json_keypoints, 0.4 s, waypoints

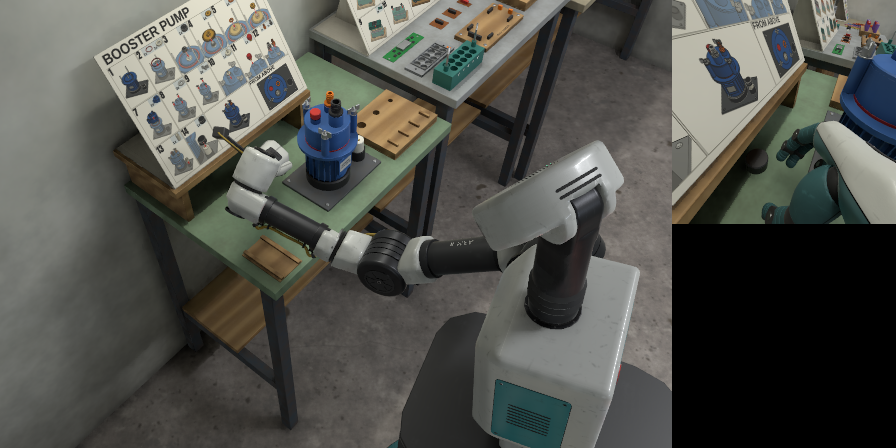R 697 -332 843, 47 -10 -88, -14 -99 3, 49, tips 15 15 124, 23 78 125, 7 79 125, -10 40 66, -21 39 60. Base. Camera 96 511 1898, 27 -57 -77, -90 -43 0
{"arm": {"points": [640.9, -320.9, 948.6, 702.1, -298.5, 842.1, 692.5, -366.4, 844.5], "thumb": [15.0, 15.0, 124.1], "index": [23.5, 78.3, 125.5], "middle": [6.7, 78.6, 125.5], "ring": [-10.1, 40.1, 65.9], "little": [-21.2, 38.6, 59.9]}, "base": [0.0, 0.0, 0.000]}

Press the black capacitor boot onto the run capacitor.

{"arm": {"points": [644.3, -344.0, 917.4, 708.2, -320.0, 812.9, 698.1, -388.1, 813.7], "thumb": [15.2, 14.8, 124.1], "index": [24.0, 78.7, 125.5], "middle": [6.7, 78.7, 125.5], "ring": [-10.2, 40.4, 65.8], "little": [-20.9, 38.6, 60.0]}, "base": [0.3, 0.4, 0.000]}
